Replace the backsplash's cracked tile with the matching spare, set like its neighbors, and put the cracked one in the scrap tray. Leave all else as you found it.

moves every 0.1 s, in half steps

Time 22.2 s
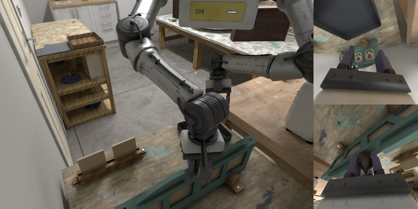C535 R528610336500600500401500484030e485544403 L561617410500582443594480472056e612554377

R500500500500476500500
hold
hold
hold
R500498500500508500500
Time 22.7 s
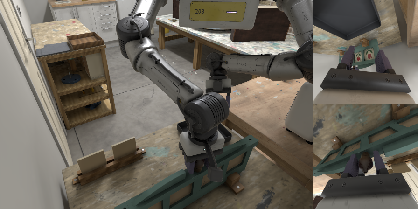C535 R528610336500600500404500474040e485544403 L562617410500582443594480472056e612554377

R500500500500548500500
R500500500500594500500
R500500500500614500500e500502503
R500500500500618500500
R500500500500618500500
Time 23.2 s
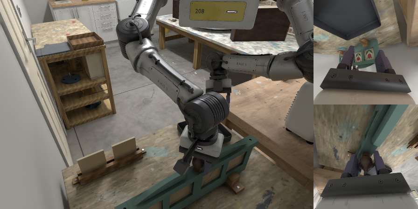C535 R527610336500600500414500551040e485545403 L561617410500582443594480472056e612554377

R501502502500618500500
R500500500500618500500e500504503
R500500500500618500500
R500500500500618500500
R500500500500618500500
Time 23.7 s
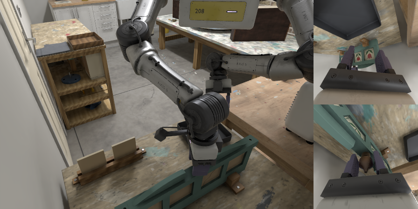C535 R528610336500600500508500600040e485547404 L561617409500582443594480472056e612554377

R500500500500618500500e500506503
R500500500500618500500
R500500500500618500500
R500500500500618500500
R500500500500618500500e502508503
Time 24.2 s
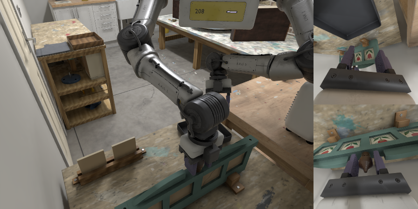C535 R528610336500600500593500537040e486550405 L562617410500582443594480472056e612554377

R500500500500618500500
R500500500500618500500
R500502500500618500500e501510507
R500500500500618500500
R500498500500618500500
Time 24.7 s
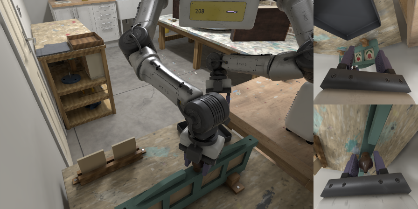C535 R528610336500600500575500433040e487553406 L562617410500582443594480472056e612554377

R500500500500618500500
R500502500500618500500e504512505
R500500500500618500500
R500500500500618500500
R501500502500618500500
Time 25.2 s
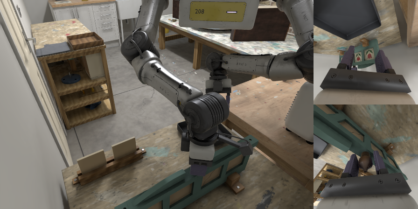C535 R527610336500600500473500404040e488557408 L561617409500582443594480472056e612554377

R500500500500610500460e506512508
R500500500500570500500
hold
R500500500498504501500
hold
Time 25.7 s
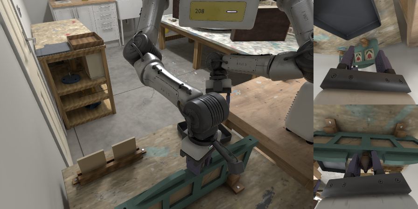C535 R528610336500600500428500431030e489559409 L561617409500582443594480472056e612554377

hold
R500500500
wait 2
R500500500498450501500
R500500500498400501500
R500500500498382501500e488480492
R500500500498382501500
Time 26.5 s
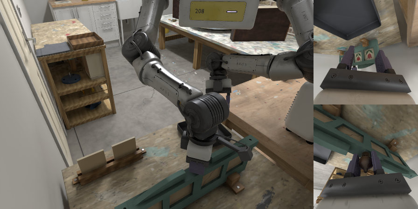C535 R528610336500600500478500402030e488557408 L561617410500582443594480472056e612554377

R500500500500382500500
R500500500500382500500
R500500500500382500500
R500500500500382500500e492484496
R500500500500382500500
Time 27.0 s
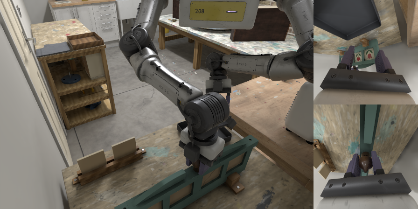C535 R528610336500600500578500437030e487553406 L561617410500582443594480472056e612554377

R500500500500382500500
R500500500500382500500
R500500500500382500500e493484498
R500500500500382500500
R500500500500382500500
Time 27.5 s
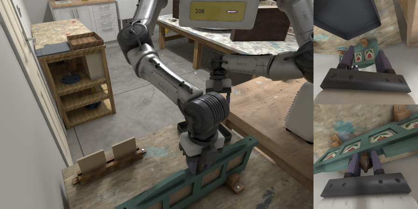C535 R528610336500600500591500542030e486550405 L561617409500582443594480472056e612554377

R500500500500382500500
R500500500500382500500e496486495
R500500500500382500500
R500500500500382500500
R500500500500382500500
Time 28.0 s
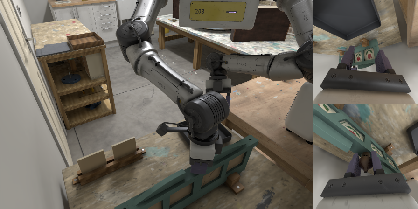C535 R528610336500600500503500600030e485547404 L562617410500582443594480472056e612554377

R500500500500382500500
R500500500500380500500e499486496
R500500500500382500500
R500500500500382500500
R500500500500382500500
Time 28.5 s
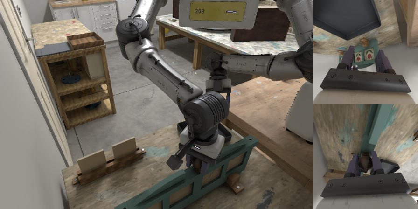C535 R528610336500600500412500547030e485545403 L561617410500582443594480472056e612554377

R500500500500382500500
R500500500500390500510e500490497
R500500500500430500500
R500500500498474501500
hold
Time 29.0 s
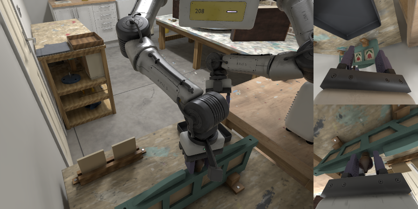C535 R528610336500600500404500473040e485543403 L562617410500582443594480472056e612554377

R500500500500508500500
R500500500500550500500
R500500500500594500500
R500500500500614500500e501506502
R500500500500618500500
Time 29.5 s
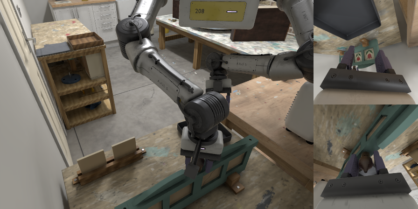C535 R528610336500600500405500531040e485545403 L562617410500582443594480472056e612554377

R500500500500618500500
R500500500500620500500e500504503
R500500500500618500500
R500500500499618498500
R500500500499618498500
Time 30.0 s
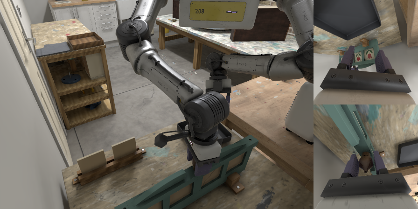C535 R528610336500600500486500599040e485547404 L561617409500582443594480472056e612554377

R500500500500618500500e501504502
R500500500502618499500
R500500500500618500500
R500502500500618500500
R503500500500618500500e504508502
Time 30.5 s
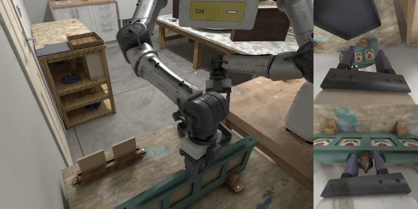C535 R528610336500600500582500557040e485550405 L561617410500582443594480472056e612554377

R500500500500618500500
R497500500500618500500
R500500500500620500500e504510505
R500500500500612500460
R500500500500568500500
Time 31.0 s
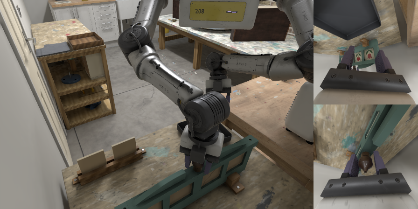C535 R528610336500600500588500453040e486552406 L562617410500582443594480472056e612554377

R498502501499524498500
R500500500
R500500500500500500500
hold
hold
hold
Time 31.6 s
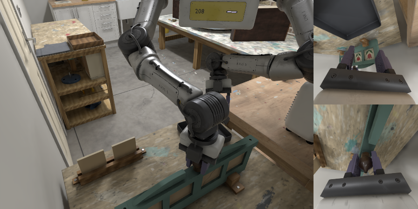C535 R528610336500600500583500444030e486553406 L562617410500582443594480472056e612554377

R500500500500450500500
R500500500500400500500
R500500500500384500500e497482493
R500500500500382500500
R500500500500382500500
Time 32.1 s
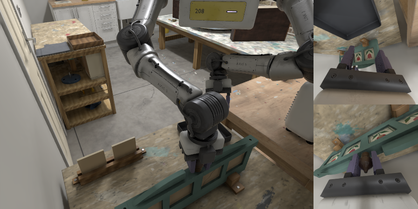C535 R528610336501600500595500532030e485550405 L561617409500582443594480472056e612554377

R500500500500382500500
R500500500498382501500
R500500500498382501500e498486494
R500500500498382501500
R500500500498380501500
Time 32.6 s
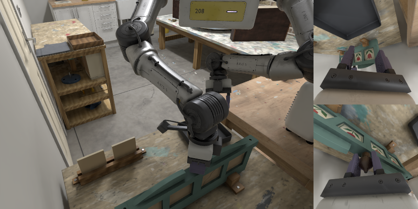C535 R528610336500600500514500599030e485547404 L561617409500582443594480472056e612554377

R500500500498382501500
R500500500498382501500
R500500500498380501500e498484494
R500500500498380501500
R500500500500382500500
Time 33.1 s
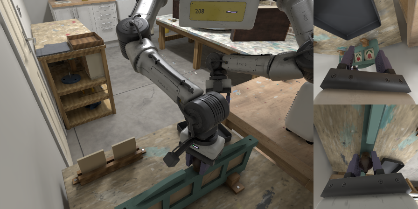C535 R528610336500600500417500556030e485544403 L561617409500582443594480472056e612554377

R500500500500382500500
R500500500500382500500
R500500500500390500510
R500500500500432500500e497490500
R500500500500476500500
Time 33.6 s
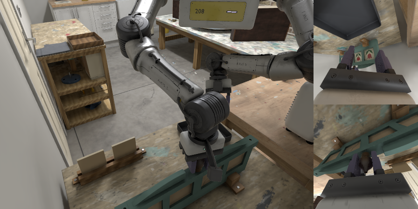C535 R528610336500600500403500474030e485543403 L561617410500582443594480472056e612554377

hold
hold
hold
R500500500500508500500
R500500500500550500500
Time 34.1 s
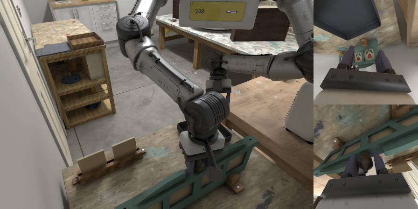C535 R528610336500600500402500480040e485543403 L561617410500582443594480472056e612554377

R500500500500594500500
R500500500499614498500
R500500500499618498500e497504502
R498500501500618500500
R500500500500618500500
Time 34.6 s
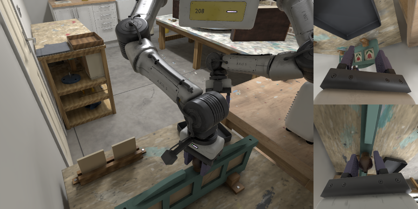C535 R527610336500600499436500577040e484545404 L561617409500582443594480472056e612554377

R501500502500618500500
R501500502500618500500e501506502
R500500500500618500500
R502500499500618500500
R500500500500618500500e503506500
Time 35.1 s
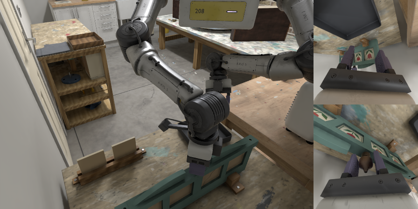C535 R528610336500600500540500592040e485548404 L561617410500582443594480472056e612554377

R500500500500618500500
R499498498499618498500
R500500500499618498500
R500502500502618499500e502508503
R501502502502618499500
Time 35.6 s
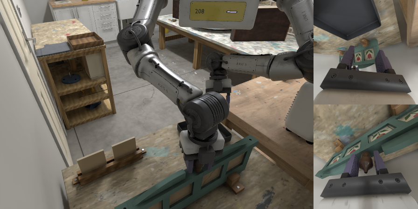C535 R528610336500600500600500505040e485550405 L562617410500582443594480472056e612554377

R500498500500618500500
R498500501500618500500
R500500500500618500500
R500500500500618500500e504508502
R500500500500618500500
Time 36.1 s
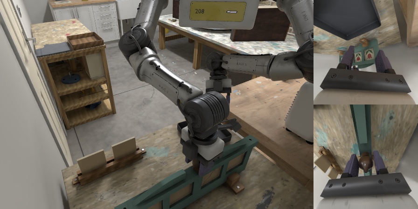C535 R528609336500600500548500413040e486553406 L562617410500582443594480472056e612554377

R500502500500618500500
R500502500500618500500
R500500500500618500500e505512503
R500500500500618500500
R500500500500610500460
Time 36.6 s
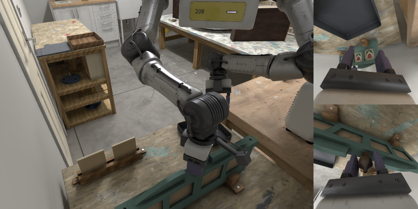C535 R527610336500600500444500417040e488557408 L561617410500582443594480472056e612554377

R503500500500568500500
R500500500500524500500
hold
hold
R500500500500500500500
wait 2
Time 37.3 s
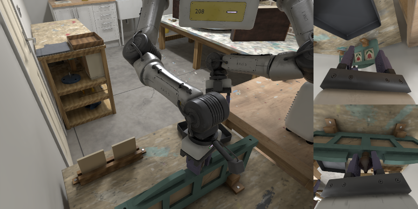C535 R528610336500600500428500431030e489559408 L562617410500582443594480472056e612554377

R500500500500452500500
R500498500500402500500e489480493
R500498500500382500500
R500498500500382500500
R500498500500382500500
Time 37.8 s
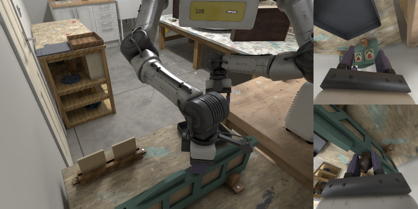C535 R528610336500600500500500400030e487556407 L562617410500582443594480472056e612554377

R500498500500382500500
R500498500500382500500e490482498
R500498500500382500500
R500496500500382500500
R500496500500380500500
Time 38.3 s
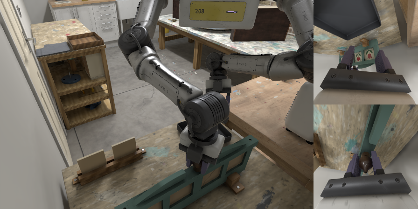C535 R528610336500600500589500455030e486552406 L562617410500582443594480472056e612554377

R500496500500380500500e493482495
R500496500500382500500
R500496500500382500500
R500496500500382500500
R500494500500382500500e495484497
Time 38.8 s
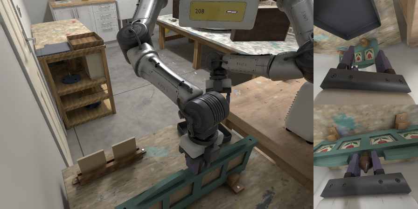C535 R528610336500600500579500561030e485549405 L562617410500582443594480472056e612554377

R500494500500382500500
R500494500500382500500
R500494500500380500500
R500494500500382500500e496484495
R500494500500382500500
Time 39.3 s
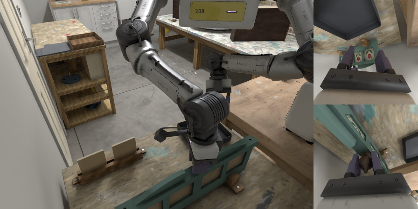C535 R528610336500600500481500598030e485546404 L562617410500582443594480472056e612554377

R500492500500382500500
R500492500500382500500
R500492500500382500500
R500492500500380500500e496484495
R500492500500380500500e496482495
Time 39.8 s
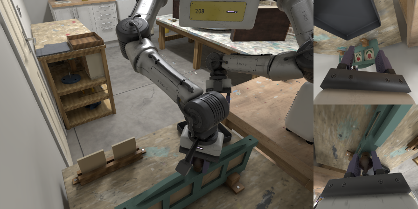C535 R528609336500600500403500526030e485544403 L562617410500582443594480472056e612554377

R500492500500390500500
R500492500500432500500
R498500501500476500500
hold
hold
